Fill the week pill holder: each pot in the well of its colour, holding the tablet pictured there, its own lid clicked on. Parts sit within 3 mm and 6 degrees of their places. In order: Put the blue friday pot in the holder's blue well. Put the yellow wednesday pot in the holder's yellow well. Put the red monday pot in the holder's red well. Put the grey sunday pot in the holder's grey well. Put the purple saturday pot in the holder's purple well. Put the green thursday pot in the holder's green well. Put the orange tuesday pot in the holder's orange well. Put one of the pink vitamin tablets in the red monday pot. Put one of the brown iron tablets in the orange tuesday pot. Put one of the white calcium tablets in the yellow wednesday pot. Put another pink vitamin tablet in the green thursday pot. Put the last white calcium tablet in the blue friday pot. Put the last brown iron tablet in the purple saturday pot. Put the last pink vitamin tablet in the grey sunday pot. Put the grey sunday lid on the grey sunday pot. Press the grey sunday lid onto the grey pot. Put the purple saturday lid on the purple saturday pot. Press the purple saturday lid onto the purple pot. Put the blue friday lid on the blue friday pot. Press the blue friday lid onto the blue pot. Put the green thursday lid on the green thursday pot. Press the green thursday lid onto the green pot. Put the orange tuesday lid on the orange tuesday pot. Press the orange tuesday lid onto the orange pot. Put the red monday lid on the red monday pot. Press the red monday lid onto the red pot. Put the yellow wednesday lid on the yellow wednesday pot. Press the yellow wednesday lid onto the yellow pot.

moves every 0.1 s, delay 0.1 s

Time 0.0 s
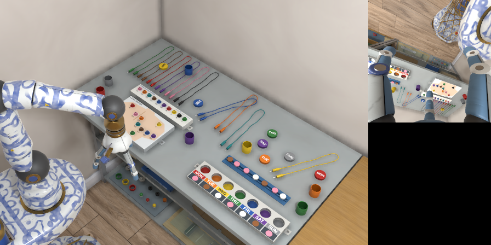C547 R451785480501600500433501574142t500418647i571541647m429541647e370708476

hold
R501500501
R503499504500502500500
R508497509499506500500
R513496516499509500500
R517496524499512500500
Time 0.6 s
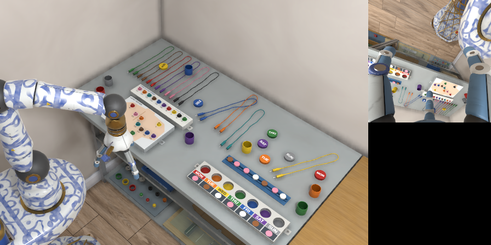C547 R453784482501600499438501578142t500418647i571541647m429541647e373708477

R520496531499516499500
R523496540499519498500
R523496548499522498500
R521497556499524498500
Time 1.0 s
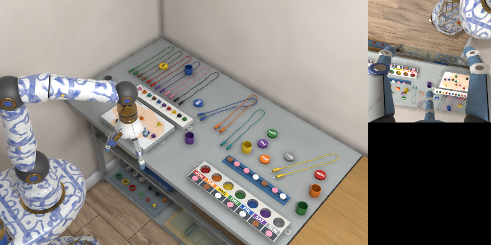C547 R462782497502600497458503591142t500418647i571541647m429541647e384709481

R519499565500526498500
R515501571501527498500e529508529
R509504576501528498500
R501506580501528497500
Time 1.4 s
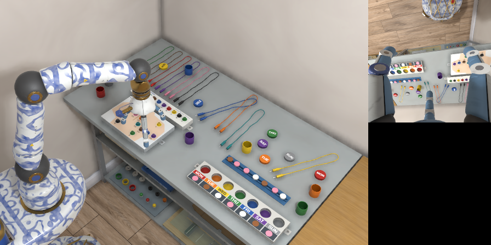C547 R470782525502600496496504600142t500418647i571541647m429541647e397712493

R495508581502528498500
R488510579503527499500
R482512577503527499500
R476513571503525499500
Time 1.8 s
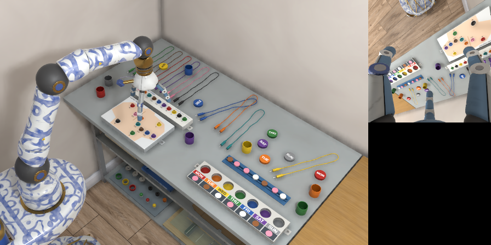C547 R467786559502600496536503593142t500418647i571541647m429541647e405719509

R473512563503523500500e505517530
R473512555503520501500e504516526
R475511546502518501500e501514524
R477510537502515501500e498512520
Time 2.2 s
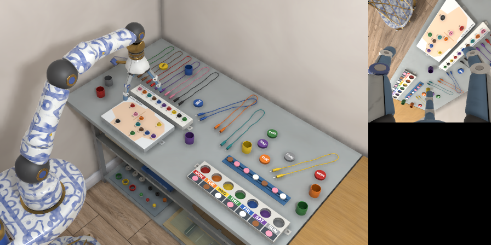C547 R457791584501600498564501577142t500418647i571541647m429541647e407726522

R480508528501511500500e498509515
R487505518501507500500
R494502509
R498501502501501501500
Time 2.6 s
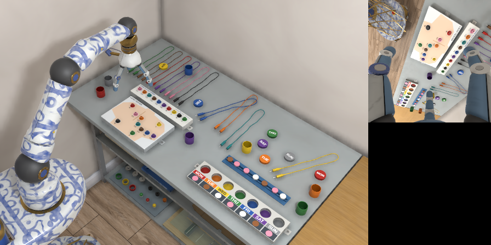C547 R450794595500600499574500567142t500418647i571541647m429541647e406729527

hold
hold
hold
R500500500
R500504500e499505500
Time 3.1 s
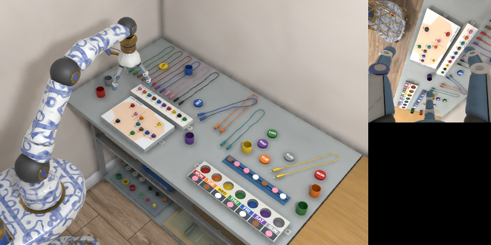C547 R449794596500600500575500567142t500418647i571541647m429541647e406729527

R500510500e499511500
R500515500e500517500
R500520500e500520500
R500525500e500521500
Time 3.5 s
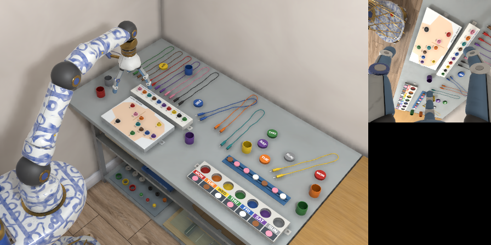C547 R449800596500600500575500567142t500418647i571541647m429541647e406735527

R500526500e500521500
R500522500e500520500
R500521499e500520500
R500519500e500520499
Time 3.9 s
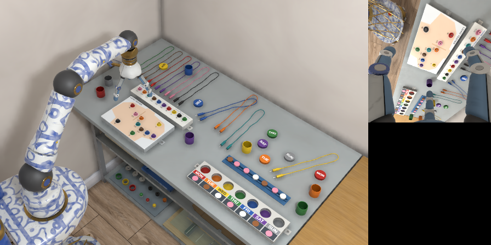C547 R449811596500600500575500567142t500418647i571541647m429541647e406744527

R500519500e500520500
R500519500e500520500
R500519500e500520500
R500520500e500520500
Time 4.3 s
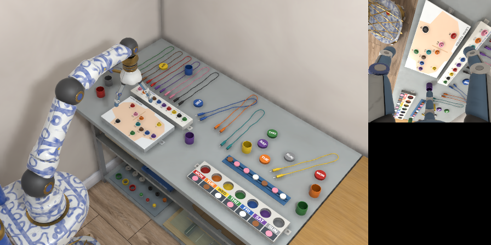C547 R449819596500600500575500567142t500418647i571541647m429541647e406753527

R500519500e500520500
R500520500e500520500
R500520499e500520500
R500520499e500520500
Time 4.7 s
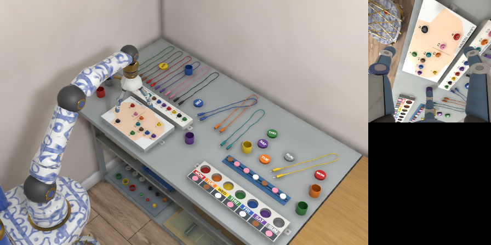C547 R449828596500600500575500567142t500418647i571541647m429541647e406761527

R500519500e500521500
R500519500e500521500
R500521500e500521500
R500520500e500521500
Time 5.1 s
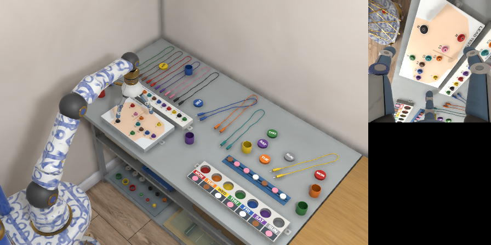C547 R449836596500600500575500567142t500418647i571541647m429541647e406770527

R500517500e500521500
R500512500e500518500
Re500510500
hold
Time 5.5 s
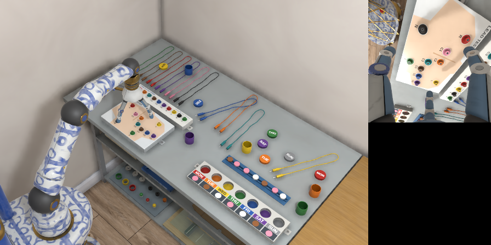C547 R449842596500600500575500567142t500418647i571541647m429541647e406777527

hold
hold
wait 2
B502500500
B506500501
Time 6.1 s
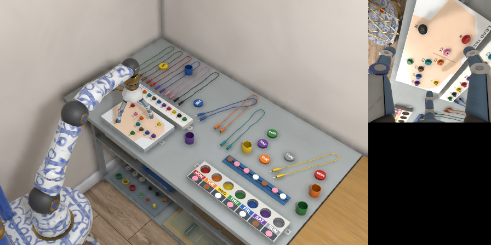C547 R449842596500600500575500567142t500418647i571541647m429541647e406777527

B512500502
B518500504
B523500505
B528500505
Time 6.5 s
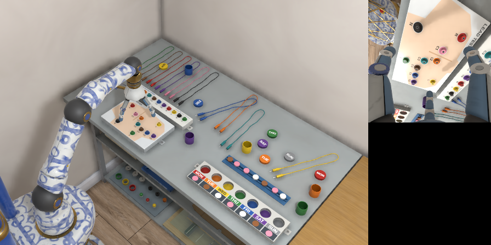C547 R453842600500600500574500567142t500418647i571541647m429541647e411777532

B533500506
B537500507
B540500507
B542500508
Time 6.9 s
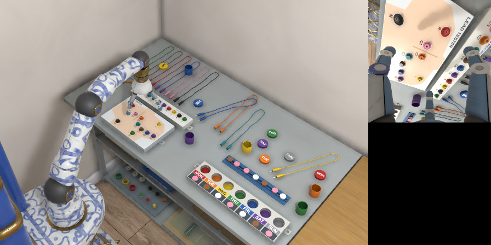C547 R461842611500600500573500569142t500418647i571541647m429541647e421777543

B544500508
B546500509
B547500509
B547500509
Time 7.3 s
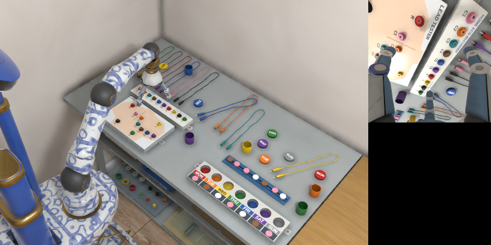C547 R470842624500600500571500570142t500418647i571541647m429541647e430777553

B545500508
B544500508
B542500508
B540500507
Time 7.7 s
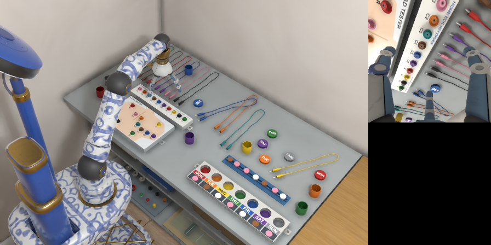C547 R481842640500600500570500572142t500418647i571541647m429541647e443777568

B537500506
B532500506
B527499505
B522499504
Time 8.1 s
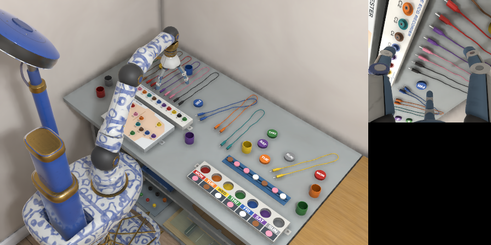C547 R490842654500600500568500573142t500418647i571541647m429541647e454777582

B517500503
B511500502
B506500501
hold
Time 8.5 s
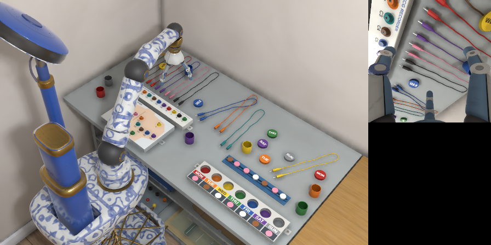C547 R493842659500600500567500574142t500418647i571541647m429541647e458777586

hold
hold
hold
R505501510502500499500t500501500i499500500m501500500
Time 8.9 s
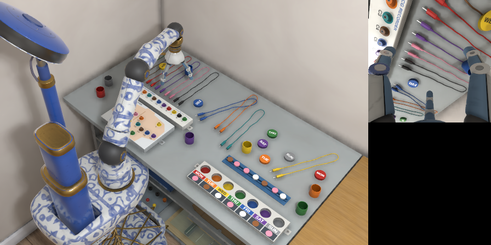C547 R493842659500600500567500574142t500418647i571541647m429541647e458777586

R512501521505500497500t500507500i494497500m506497500
R519503534507500497500t500512500i490494500m510494500
R522503541508500496500t500511500i491494500m509494500
R523504544508501496500t500509499i491495499m509495499
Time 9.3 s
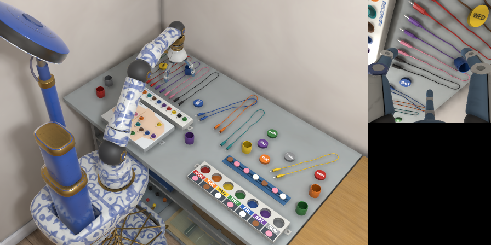C547 R499842670503600507567493574129t500428647i563536647m437536647e462787594

R521502539508501496500t500506500i491495500m509495500
R517502530508500496500t500505500i490495500m510495500
R512502521507500496500t500505500i490494500m510494500
R507500512505500498500t500507500i490494500m510494500
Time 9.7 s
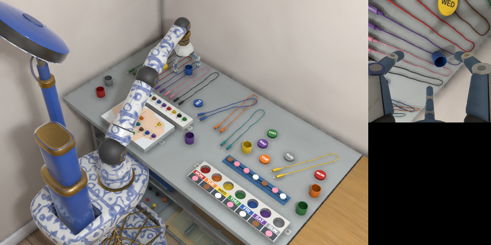C547 R507843683508598516567483572109t500435647i553531647m447531647e466800602

R503500505502500499500t500508500i492495500m508495500
Rt500508500i496498500m504498500
Rt500508500i497498500m503498500
Rt500499500i499499500m501499500
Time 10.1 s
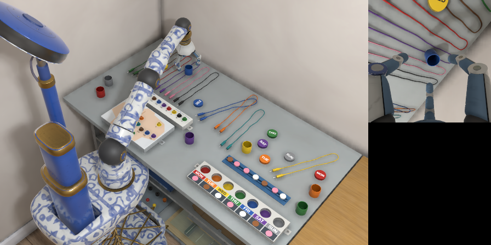C547 R508844686510598520567479571087t500446647i543525647m457525647e467803603

Rt500501500i493496499m507496499
Rt500502500i499500500m501500500
Rt500504500
R500501500t500507500i500500501m500500501
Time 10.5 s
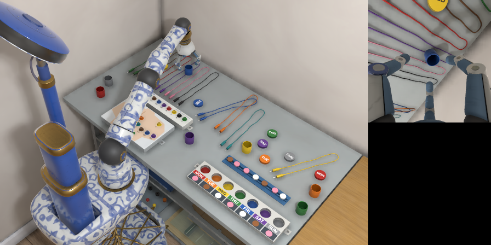C547 R509843686510597520567478571080t500448647i540523647m460523647e467803603

R502507503t500511500i494496500m506496500
R503515507t500512500i490494500m510494500
R505523510t500512500i489494500m511494500
R505526510t500512500i489494500m511494500
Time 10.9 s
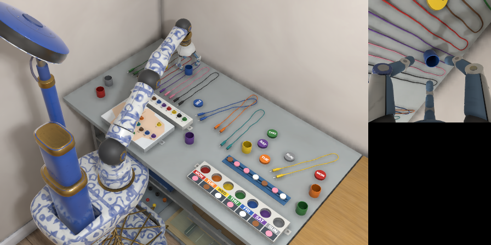C547 R509848688510597520567479571063t500460647i534520647m466520647e468809606

R504523508t500513500i489494500m511494500
R502516505501500500500t500512500i490494500m510494500e501503502
R501509502t500504499i494496498m506496498e500494499
Rt500506497i490494496m510494496e500495499
